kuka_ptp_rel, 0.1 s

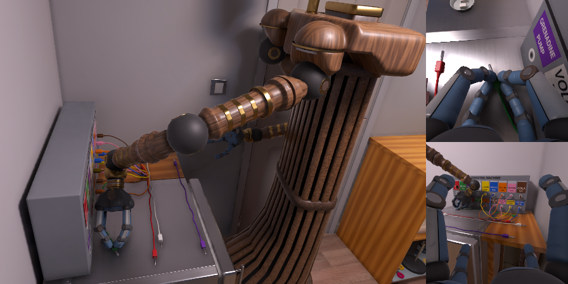R joints 5 -59 10 125 134 -52 3, 318 -180 155, 88 45 17, 44 -59 -68, 195, tips 0 -110 179, 109 0 179, 0 109 179, -109 0 179. L joints 33 79 -123 80 61 -96 -70, 681 412 26, -8 71 -70, 64 57 51, 14, tips 0 15 175, 15 0 175, 5 -18 177, -19 3 176. Torso joints 445. Base. Camera 485 1170 810, -11 -88 -45, -99 7 10

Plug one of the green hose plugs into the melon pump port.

L: PTP_REL {A1 0.12, A2 0.49, A3 0.44, A4 0.81, A5 0.29, A6 -0.67, A7 0.14}
L: GRIP(0.0)
